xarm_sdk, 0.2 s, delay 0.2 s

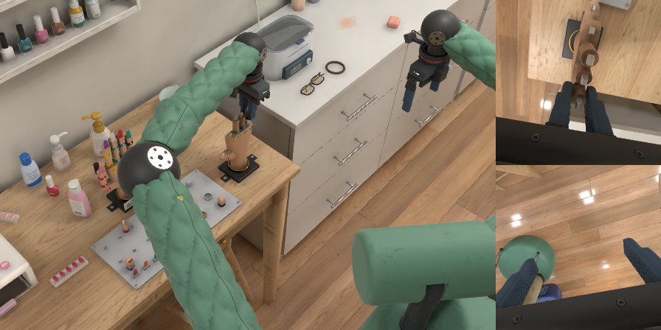R 463 -631 268, 0 0 -100, 0 -100 0, 110. L 783 -317 189, 0 0 -100, 100 6 0, 17. Base. Camera -106 528 1313, 49 -47 -74, -68 -73 1
right.set_servo_cartesian([463.1, -630.7, 268.0, -179.9, 0.0, 0.0])
right.set_gripper_position(850)
left.set_servo_cartesian([782.8, -316.6, 189.2, 179.9, 0.0, 93.5])
left.set_gripper_position(131)
base.move(0.0, 0.0, 0.0)

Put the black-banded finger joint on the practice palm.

right.set_servo_cartesian([463.6, -630.4, 267.9, -179.9, 0.1, 0.0])
left.set_servo_cartesian([784.0, -316.4, 185.8, 179.9, 0.0, 93.5])
left.set_gripper_position(0)
